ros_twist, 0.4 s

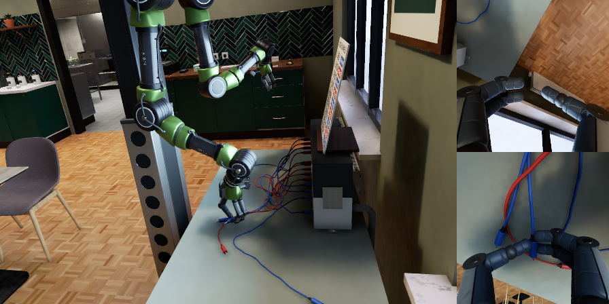R 241 -239 26, -1 -13 -99, 81 -58 7, 4, tips 0 -11 126, 12 10 129, -12 11 130. L 316 540 320, 15 5 -99, -46 89 -2, 24, tips 0 21 130, 12 -20 130, -12 -20 130. Base. Camera 510 -1214 679, -24 90 -36, 97 21 -11

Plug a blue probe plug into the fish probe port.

right_twist: {linear: {x: 0.060, y: -0.030, z: 0.059}, angular: {x: 0.01, y: 0.00, z: 1.02}}
right_gripper: {position: 0.000}
right_thumb: {thumb_x: 0.000, thumb_y: 0.000, thumb_z: 0.000}
right_index: {index_x: 0.000, index_y: 0.000, index_z: 0.000}
right_middle: {middle_x: 0.000, middle_y: 0.000, middle_z: 0.000}
left_twist: {linear: {x: -0.001, y: 0.000, z: 0.000}, angular: {x: 0.00, y: 0.00, z: 0.00}}
left_gripper: {position: 0.024}
left_thumb: {thumb_x: 0.000, thumb_y: 0.000, thumb_z: 0.000}
left_index: {index_x: 0.000, index_y: 0.000, index_z: 0.000}
left_middle: {middle_x: 0.000, middle_y: 0.000, middle_z: 0.000}
cmd_vel: {linear: {x: 0.000, y: 0.000}, angular: {z: 0.000}}
